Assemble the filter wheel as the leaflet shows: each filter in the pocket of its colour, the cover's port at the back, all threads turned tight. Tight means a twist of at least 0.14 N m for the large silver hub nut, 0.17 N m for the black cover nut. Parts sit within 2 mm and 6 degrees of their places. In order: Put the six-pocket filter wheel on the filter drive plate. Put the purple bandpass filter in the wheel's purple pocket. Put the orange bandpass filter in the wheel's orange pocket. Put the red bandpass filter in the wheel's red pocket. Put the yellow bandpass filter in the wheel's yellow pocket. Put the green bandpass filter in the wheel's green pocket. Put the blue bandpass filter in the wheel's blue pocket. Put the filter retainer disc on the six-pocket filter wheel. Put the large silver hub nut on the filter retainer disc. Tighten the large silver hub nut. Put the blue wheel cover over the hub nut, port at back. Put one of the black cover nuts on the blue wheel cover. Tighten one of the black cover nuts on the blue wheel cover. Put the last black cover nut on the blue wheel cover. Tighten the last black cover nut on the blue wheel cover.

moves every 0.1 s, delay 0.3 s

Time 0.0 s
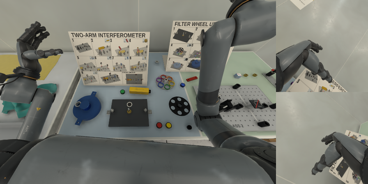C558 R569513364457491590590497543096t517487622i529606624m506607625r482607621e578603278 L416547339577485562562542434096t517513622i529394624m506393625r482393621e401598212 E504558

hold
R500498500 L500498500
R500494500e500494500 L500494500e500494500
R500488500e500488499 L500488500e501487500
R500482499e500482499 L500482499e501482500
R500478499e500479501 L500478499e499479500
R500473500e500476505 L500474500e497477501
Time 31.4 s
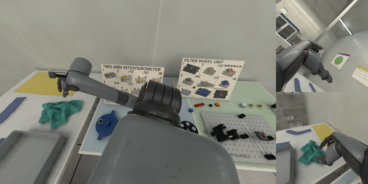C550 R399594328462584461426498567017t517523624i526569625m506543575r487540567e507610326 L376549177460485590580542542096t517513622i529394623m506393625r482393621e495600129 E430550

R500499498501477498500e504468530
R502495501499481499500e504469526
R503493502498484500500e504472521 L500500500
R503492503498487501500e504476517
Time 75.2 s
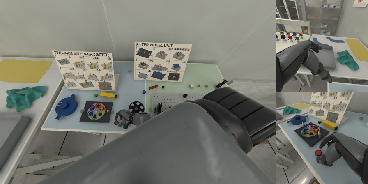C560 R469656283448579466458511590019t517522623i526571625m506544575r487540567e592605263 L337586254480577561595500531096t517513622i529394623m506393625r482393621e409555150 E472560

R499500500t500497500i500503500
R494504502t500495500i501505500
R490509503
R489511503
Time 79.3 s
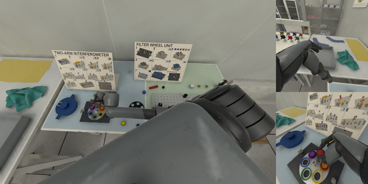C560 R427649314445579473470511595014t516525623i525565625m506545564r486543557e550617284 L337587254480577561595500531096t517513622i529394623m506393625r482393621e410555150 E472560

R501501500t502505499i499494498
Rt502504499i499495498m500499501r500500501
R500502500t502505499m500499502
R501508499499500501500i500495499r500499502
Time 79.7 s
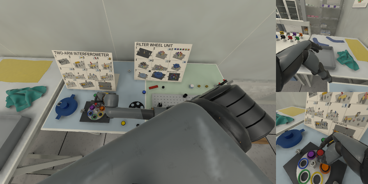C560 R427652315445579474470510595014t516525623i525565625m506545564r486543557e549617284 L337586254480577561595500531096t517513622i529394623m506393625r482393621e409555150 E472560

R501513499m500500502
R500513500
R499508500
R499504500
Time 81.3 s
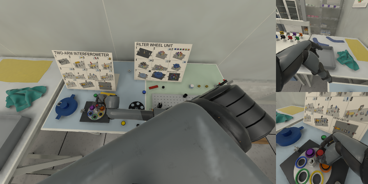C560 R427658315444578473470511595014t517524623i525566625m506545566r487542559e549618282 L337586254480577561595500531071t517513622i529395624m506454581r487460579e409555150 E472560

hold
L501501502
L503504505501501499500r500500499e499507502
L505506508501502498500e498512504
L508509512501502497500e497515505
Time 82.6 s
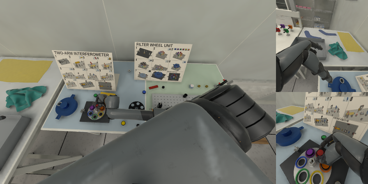C560 R427658315444578473470511595014t517524623i525566625m506545566r487542559e549618282 L351596274498574567598487517071t517513622i529395624m506456575r487460567e404573161 E472560

L548500554503516497500e488524538
L553495554503517498500e488521542
L557491552502519499500e488517544
L561488549502520501500e488513546
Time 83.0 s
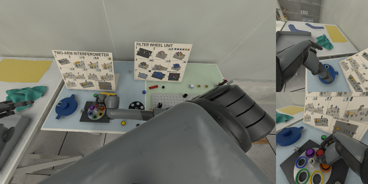C560 R427658315444578473470511595014t517524623i525566625m506545566r487542559e549618282 L370598297517571569598481496071t517513622i529395624m506456575r487460567e399585176 E472560

L562485545502519502500e489509546
L563484539502519503500
L562483533501519504500
L560483526501519505500
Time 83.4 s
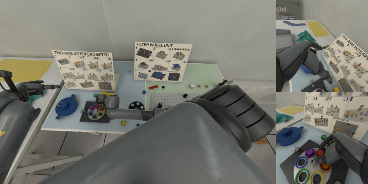C560 R427658315444578473470511595014t517524623i525566625m506545566r487542559e549618282 L397593318535569563593483468071t517513622i529395624m506456575r487460567e393590196 E472560

L555485520501517506500e494494537
L550487515501515506500e495492533
L543489511501513506500e497492529
L536491507501511506500e498493524
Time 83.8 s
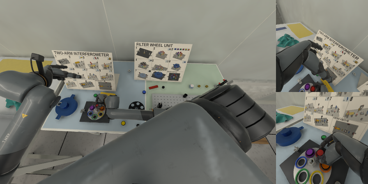C560 R426658315444578473470511595014t517524623i525566625m506545566r487542559e549618282 L423586330545572553582491444071t517513622i529395624m506456575r487460567e390590215 E472560

L529493505501509505500e499494519
L521495503500507503500e499495514
L512497501500505502500
L505499500
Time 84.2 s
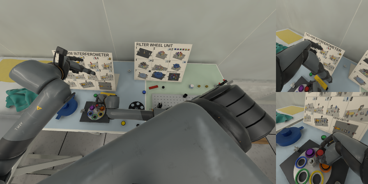C560 R426658315444578473470511595014t517524623i525566625m506545566r487542559e549618282 L440582333546576546572499430071t517513622i529395624m506456575r487460567e389587226 E472560

hold
hold
R500500500500500499500t501504499i500496499 Lt500497501i499508502
R500500500500500498500t500501500i500499500 Lt500492502i499513502
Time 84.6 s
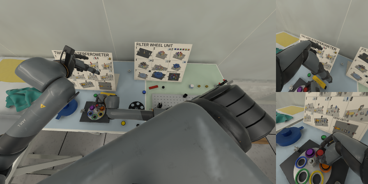C560 R427658315444578473470511595014t517524623i525566625m506545566r487542559e549618282 L443581334547577544569500427071t517513622i529395624m506456575r487460567e389586228 E472560

Rt500499500i500501500 Lt500488502i499515501
Rt500499500 Lt500490501i499511500
R500499500t500498500i500502500 Lt500489500i499510500
R500497500t500498500i500503500 Lt500490500i499511500
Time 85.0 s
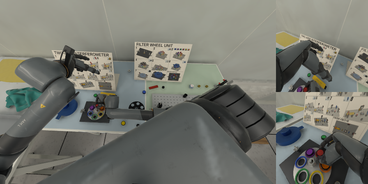C560 R427658315445579473470511595016t517523623i525566625m506545566r487542559e548618283 L443582334547576544569500427057t517506624i528407625m506456575r487460567e389586228 E472560

R501486501t500498500 Lt500490500i499511500
R504474503501500500500t500499500i500503500m500500502r500499502e505498507 Lt500490500i500504500
R515467511501503500500t500501500m500499505r500499505e512497508 L501499500t500491500i500503500
R527465520501506500500t500501500m500500506r500499505e519497505 Lt500499500i500505499m500500499
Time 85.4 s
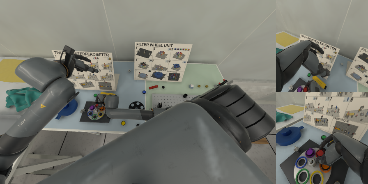C560 R427655315445579473470511595019t517521623i526569625m506545566r487542559e548618283 L443582334547576544569500427038t517493624i526421625m506456575r487460567e389586228 E472560

R533466526501507500500m500500505r500499505e523497503 Lt501491499i499515497m500500497r500500498
R536469528502508501500m500500504e523497503 Lt500500499i500500499m500500499r500501500
R536471528502508501500r500500502e523496502 Lt500498499i500499500
R535470528501508501500e521495502 Lt499501500i501492501m500500502r500500501
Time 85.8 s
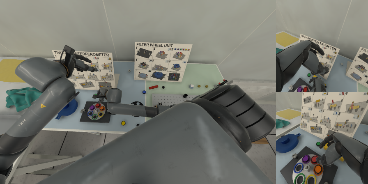C560 R436641323443580479477509597019t517522623i526571625m506544572r487540564e556616286 L443581334547576544569500427027t517486624i526428624m506456574r487459566e389586229 E472560

R536469528501509500500e520494503 Li500496501m500500501
R536470528502509500500
R536471528502508501500
R536470528501508501500
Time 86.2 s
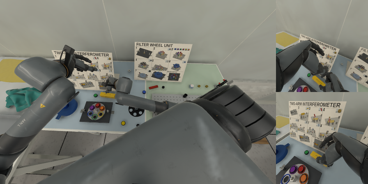C560 R452627335440579488490507599019t517522623i526571625m506544575r487540566e566614287 L443581334547576544569500427027t517484623i526425624m506456575r487460566e389586229 E472560

R536470529502509500500e515492506
R535470529502509500500
R535470528502508500500
R536470528502508500500
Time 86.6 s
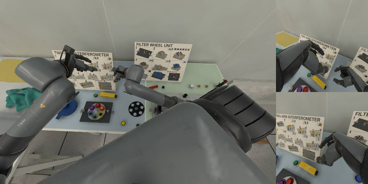C560 R468614348438578498503504600019t517522623i526571625m506544575r487540566e573611288 L443581334547576544569500427027t517484623i526423625m506456575r487460567e389586229 E472560

R536470528501508501500
R536470528501509501500e509492509 L500500500
R535470527502509500500e508491511
R533471526502508500500e506492511
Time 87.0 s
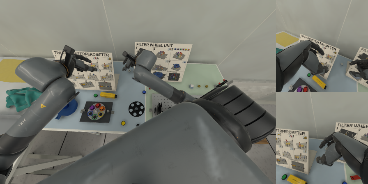C560 R484601361437578507515503599019t517522623i526571625m506544575r487540566e577608290 L443581334547576544569500427027t517484623i526423625m506456575r487460567e389586228 E472560

R527477522502506500500
R519484515501505500500
R510491508
hold
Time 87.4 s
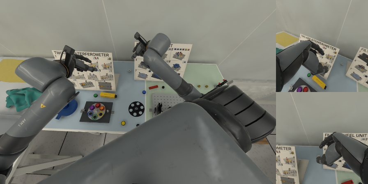C560 R498589372438577516526500597019t517522623i526571625m506544575r487540566e580605294 L443581334547576544569500427027t517484623i526423625m506456575r487460567e389586228 E472560

hold
R500500500
hold
hold
hold
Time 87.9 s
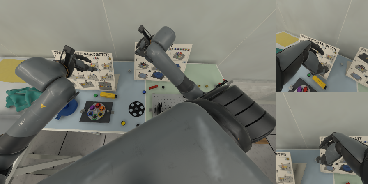C560 R500586375439577518528500596019t517522623i526571625m506544575r487540566e580604296 L443581334547576544569500427027t517484623i526423625m506456575r487460567e389586229 E472560

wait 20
L501502499
L505511496500498500500
L511521493499497500500
L517533490499495499500
L521542487499494499500
L523545485499494499500e515521488
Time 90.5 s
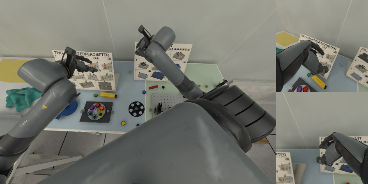C560 R500586375439577518528500596019t517522623i526571625m506544575r487540566e580604296 L445585333546576545570500429027t517484623i526423625m506456575r487460567e391588227 E472560

L523545484499494499500e516519488
L522545481498493499500e517519485
L521543477498493499500e518518482
L519541472499493499500e516516478
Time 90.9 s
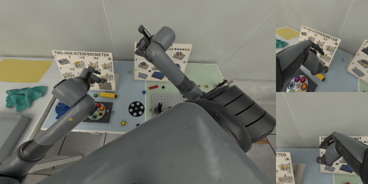C560 R500586375439577518528500596019t517522623i526571625m506544575r487540566e580604296 L453602327543577548576498435027t517484623i526424625m506456575r487460567e397598222 E472560

L518538469499494499500
L516535465498494499500
L514533462498494499500e512507470
L514533460498493499500e511504470
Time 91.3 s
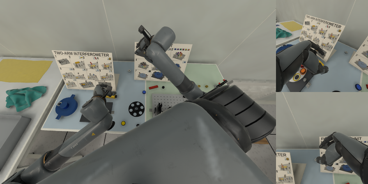C560 R500586375439577518528500596019t517522623i526571625m506544575r487540566e580604296 L462621316539577550582495444027t517484623i526424625m506456575r487460567e405605213 E472560

L513532460498493499500e511502470
L513532460499494499500e511501471
L512530462499495499500e510500474
L508518477499497499500e507500485
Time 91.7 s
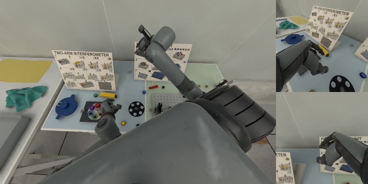C560 R500586375439577518528500596019t517522623i526571625m506544575r487540566e580604296 L469635300535578552588492452027t517484623i526424625m506456575r487460567e410607200 E472560

L503506493e503500496
hold
hold
hold
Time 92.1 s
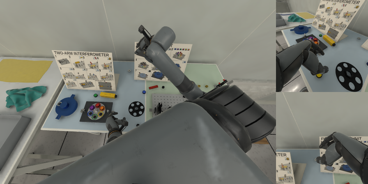C560 R500586375438577518528500596019t517522623i526571625m506544575r487540566e580604296 L473645287533578554590491458027t517484623i526424625m506456575r487460567e413607193 E472560

hold
R500499499
R500499499
hold
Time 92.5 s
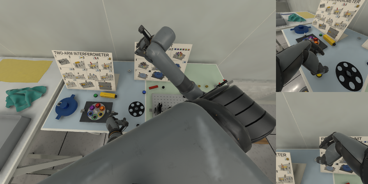C560 R500586375439577518528500596019t517522623i526571625m506544575r487540566e580604296 L473645287533578553590491458027t517484623i526424625m506456575r487460567e413607192 E472560

hold
hold
L505513483499497500500
L510526468499495499500
L509527472499495499500e508500486
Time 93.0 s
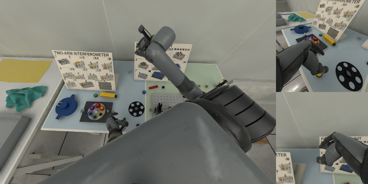C560 R500586374439577518528500596019t517522623i526571625m506544575r487540566e580604296 L473645287533578553590491458027t517484623i526424625m506456575r487460567e413607192 E472560

L505521484e504501496
L502512494
hold
hold
